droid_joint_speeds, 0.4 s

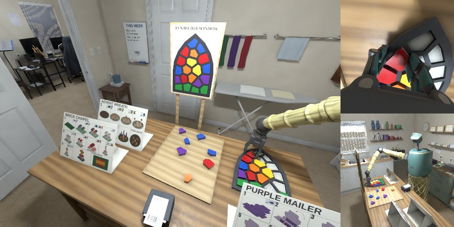R joints 120 43 14 85 -51 -43 44, 769 -542 900, 0 1 -100, -57 -82 0, 58. Torso joints 758. Base. Head 0 33. Camera 140 -1 1626, 83 0 -55, 0 -100 0

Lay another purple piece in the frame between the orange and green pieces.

[0.10, -0.08, 0.02, 0.05, 0.02, -0.07, 0.15, 0.51, 0.001, 0.000, 0.000, 0.000, 0.00, 0.00]
